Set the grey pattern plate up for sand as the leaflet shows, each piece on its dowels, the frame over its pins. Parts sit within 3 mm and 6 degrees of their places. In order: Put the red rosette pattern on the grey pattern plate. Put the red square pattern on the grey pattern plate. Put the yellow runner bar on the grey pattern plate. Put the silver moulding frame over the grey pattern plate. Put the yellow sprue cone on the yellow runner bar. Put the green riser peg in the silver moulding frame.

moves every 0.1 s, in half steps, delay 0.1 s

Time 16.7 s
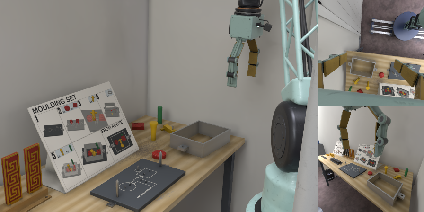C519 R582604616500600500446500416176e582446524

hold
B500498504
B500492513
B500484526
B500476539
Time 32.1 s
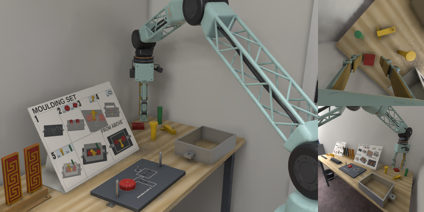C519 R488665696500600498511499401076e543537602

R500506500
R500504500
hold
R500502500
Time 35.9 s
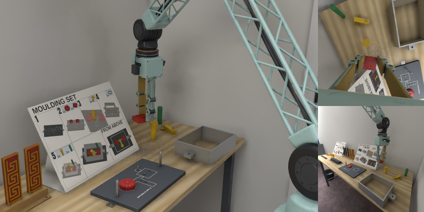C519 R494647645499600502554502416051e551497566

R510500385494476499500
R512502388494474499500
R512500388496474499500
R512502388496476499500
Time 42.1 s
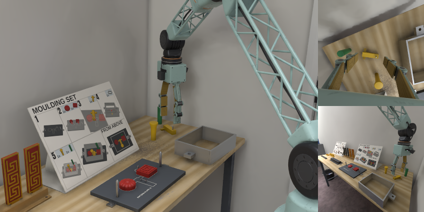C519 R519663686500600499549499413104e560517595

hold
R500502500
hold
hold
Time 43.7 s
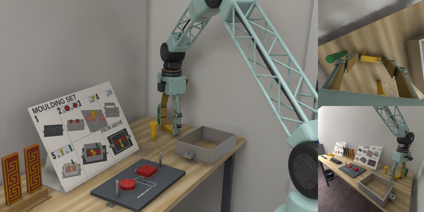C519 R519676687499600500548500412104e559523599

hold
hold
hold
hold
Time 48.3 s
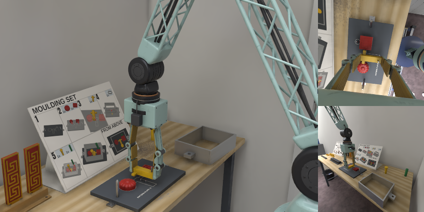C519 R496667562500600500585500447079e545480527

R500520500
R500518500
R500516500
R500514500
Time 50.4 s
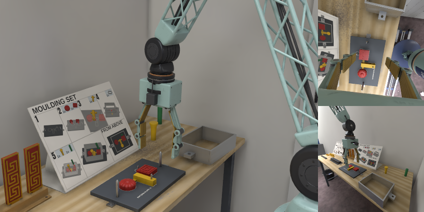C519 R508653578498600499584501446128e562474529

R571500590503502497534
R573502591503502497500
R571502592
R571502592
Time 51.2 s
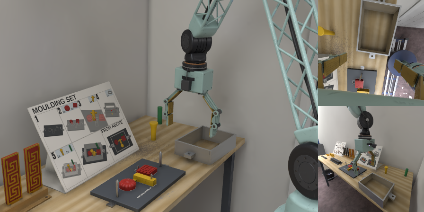C519 R538652616498600499582501443176e576478549

R564518585
R556526570505502495500
R538532548
R519530525
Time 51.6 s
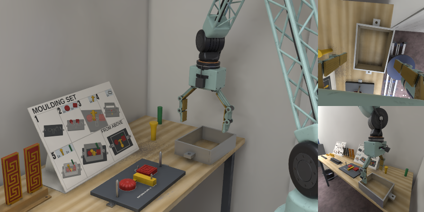C519 R552655634498600498581500442176e581483561

R506526508
R501516502
R500508500
R500504500
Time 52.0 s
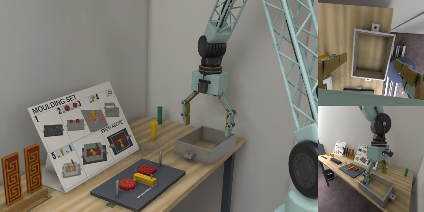C519 R555661637500600499581500442176e581486566

hold
R500502500
hold
hold
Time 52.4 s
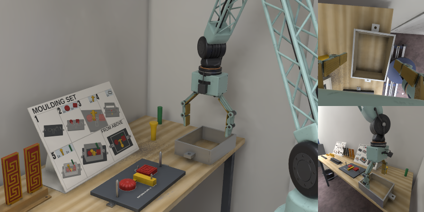C519 R555661637500600500581500442176e581486566

hold
R500508498
R500520498
R502532499
R502540499
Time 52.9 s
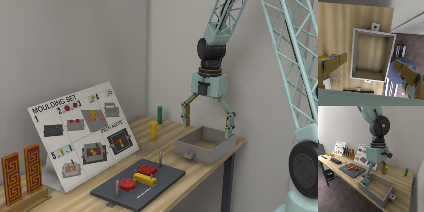C519 R555663637500600500581500442176e580487567

R500542500
R500540500
R500530500
R500518498
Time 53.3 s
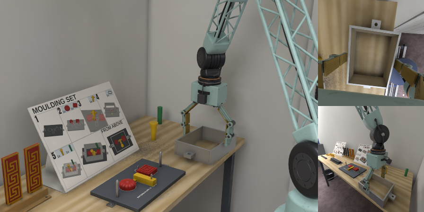C519 R555672637500600500581500442176e578491573

R500510500
R500504500
hold
R500498500500500502475
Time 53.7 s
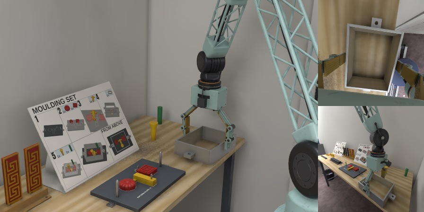C519 R555675637500600500581500442176e577492574

hold
R500500500500500500500
hold
hold
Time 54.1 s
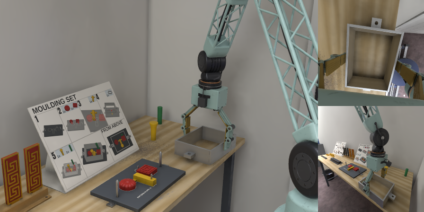C519 R555675637499600500581500442166e578492574

hold
R500498500
R500488500
R500470500
R497438497
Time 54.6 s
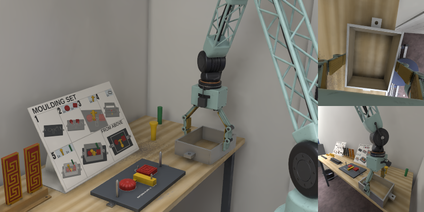C519 R555674636500600500581500442163e578492574

R490412489
R479398475
R466406461500498500500
R453424444500496500500
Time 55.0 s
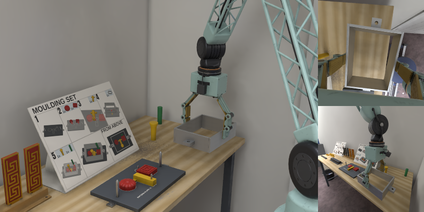C519 R553658634500600500581500442163e580484562

R442444433
R433464425
R432478421498496501500
R430490420
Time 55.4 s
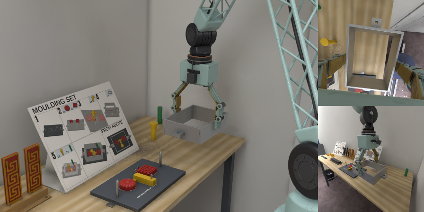C519 R541646620500600502582501443163e578476546

R431494418
R429494418495496503500
R431494418
R430496420
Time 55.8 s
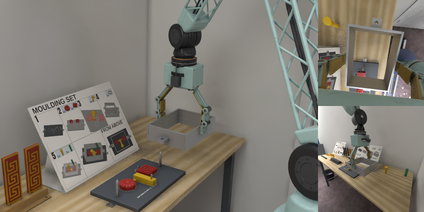C519 R526645603501600502583500445163e572474537

R430496420497498503500
R428496420497496503500
R429496418
R430502420496496501500
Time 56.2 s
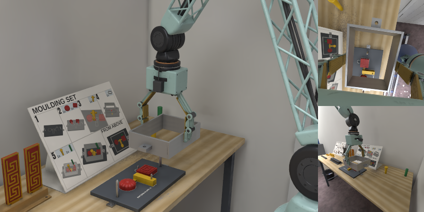C519 R511645586500600502584501446163e566473528

R434504421
R438512430
R450520441
R469534464
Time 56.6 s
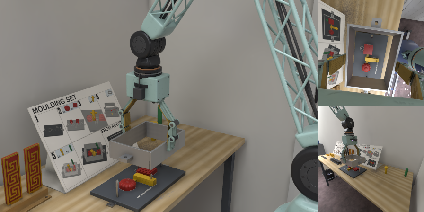C519 R496647569501600502585500447163e557474522

R485542484
R497536495
R500524500
R500512500500500502500
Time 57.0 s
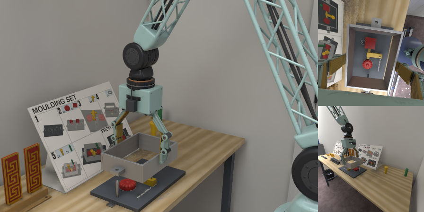C519 R492656564500600500585500448163e550477524

R500504500
R502500500
hold
hold
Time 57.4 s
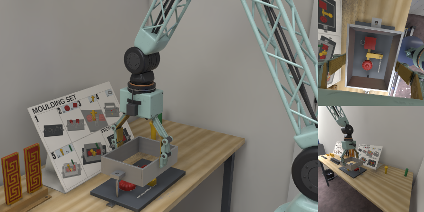C519 R492659564499600500585500448163e549478525

R500496500
hold
hold
hold
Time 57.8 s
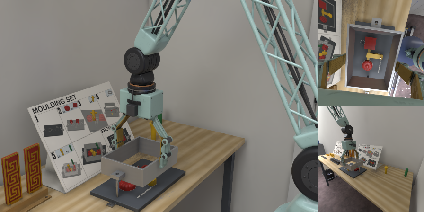C519 R492659564500600500585500448163e549478525

R500502500
R500512498
R498518500
R500518500
R500520500
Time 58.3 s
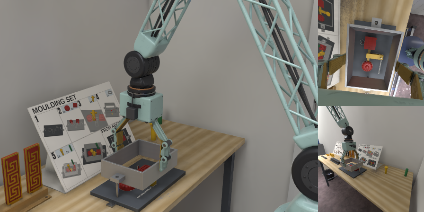C519 R492662564500600500585500448163e546480527

R500520500
R500520500
R500518500
R500516500
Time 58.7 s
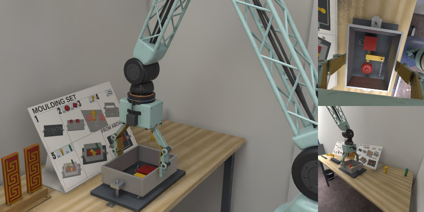C519 R492668564500600500585500448163e543482529

R500512500
R500504500
hold
hold
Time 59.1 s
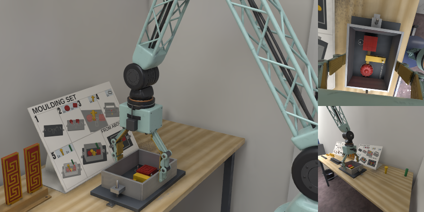C519 R492671564500600500585500448163e540484531

R500502500500500500512
hold
hold
hold
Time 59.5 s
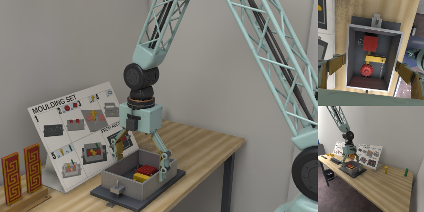C519 R492671564500600500585500448175e540484531

hold
hold
R500492500
R500478500
R502454500
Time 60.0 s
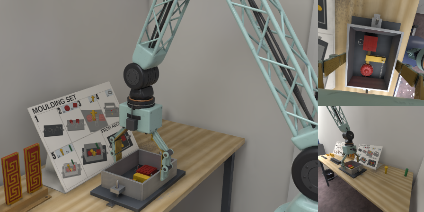C519 R492670564500600500585500448176e541484531

R501430502
R503410515
R504408536
R506420563500500498460
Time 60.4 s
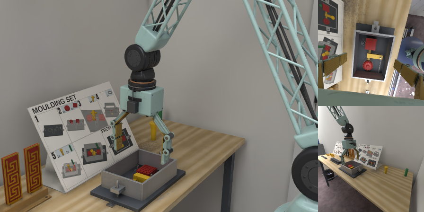C519 R492652568499600500585501448175e554476524

R507440586500500498460
R509462603499500498460
R512482609499500498460
R511494613502500499460
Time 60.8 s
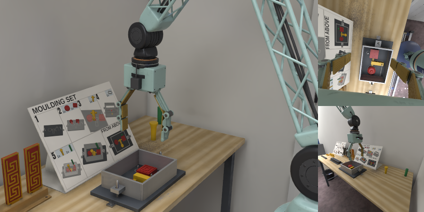C519 R494642585499600499585500448147e558475528

R511498613504500499460
R511500613504500499460
R513504614504502499460
R512504616504502499465
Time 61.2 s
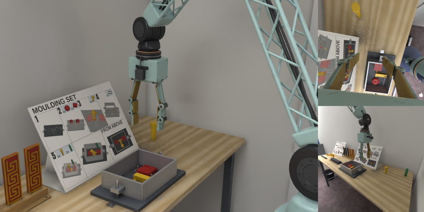C519 R496641609500600499585500448089e557480541

R510504615
R511504613
R511504613
R511506613
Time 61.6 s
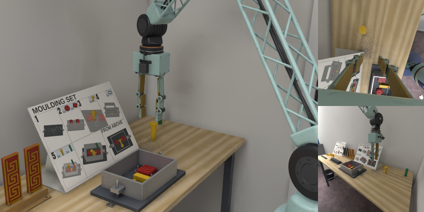C519 R499641633500600498585499448062e556488555

R511510611
R511518603
R508528588
R506534561
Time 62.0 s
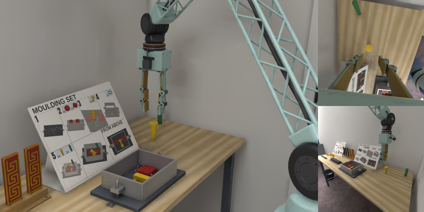C519 R501644658500600498585499448062e555500573

R503534530
R500524510
R500516502
R500510500
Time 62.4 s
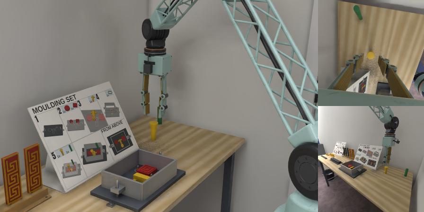C519 R501650662500600500585500448062e553503576

hold
hold
hold
hold
R500502500
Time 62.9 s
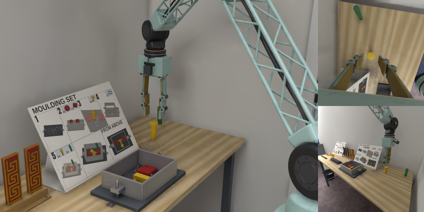C519 R501650662500600500585500448062e553503576

hold
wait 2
R502510500
R501524502
R500540502
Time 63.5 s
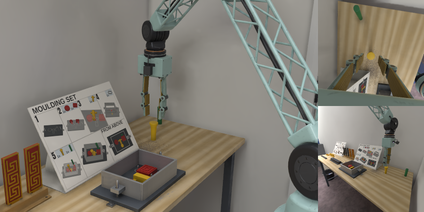C519 R501651662500600501585500448062e553503576

R500544502
R500538502
R500526502
R500512500
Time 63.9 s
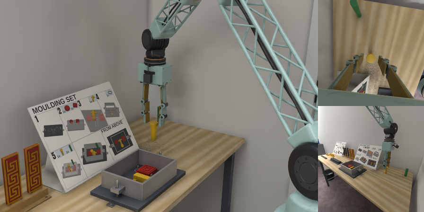C519 R501660662500600500585500448062e551507580

hold
hold
R500498500500500500463
hold
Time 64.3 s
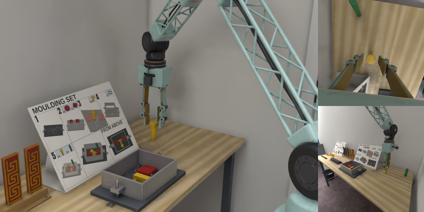C519 R501661662500600500585500448062e551507580

hold
hold
hold
hold
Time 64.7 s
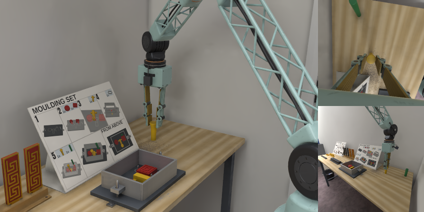C519 R501661662500600500585500448036e551507580

R500498500
R500486500
R500468500
R499438494
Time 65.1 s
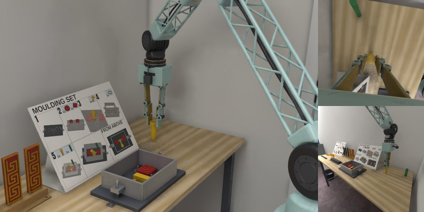C519 R501659662500600500585500448035e551507580

R500416484
R502406464
R502412445
R504430423
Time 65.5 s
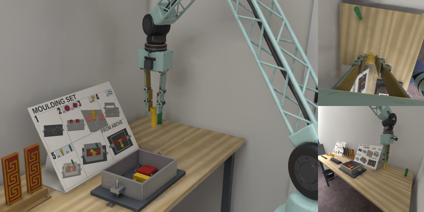C519 R502641657499600502585501448035e555498571

R503448406
R504470394
R503484390
R503496388
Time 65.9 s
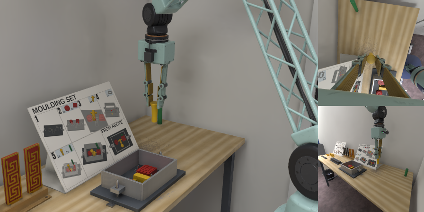C519 R502631636499600503585502447035e560486555

R505498388
R505500388
R503500388
R503502388
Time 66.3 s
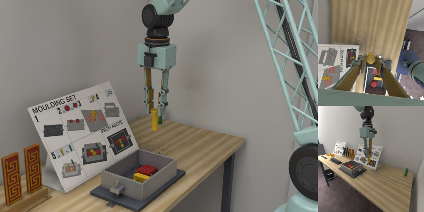C519 R503631613500600503585502447035e564477539

R505502388
R506502386
R504502386
R503506390
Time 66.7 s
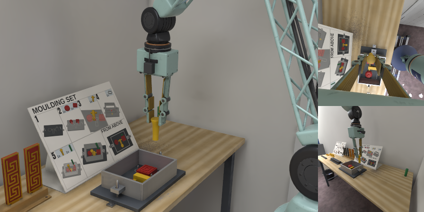C519 R504631589500600503585502447035e568471525

R504512394
R503522406
R503528425
R502530457
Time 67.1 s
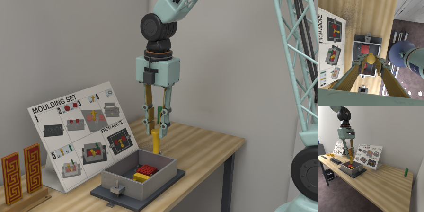C519 R505634567500600503585501448035e571467514

R502528484
R500522498
R500512500
hold
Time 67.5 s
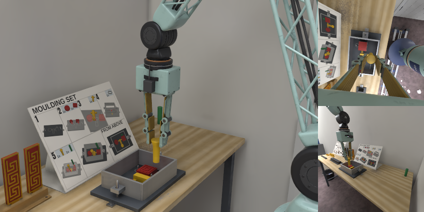C519 R505639564500600500585500448035e569468514

R498502500
hold
R500502500
hold
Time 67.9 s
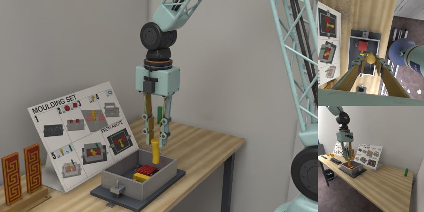C519 R505640564500600500585500448035e568468515

hold
hold
R494506490
R488512481
R484522474
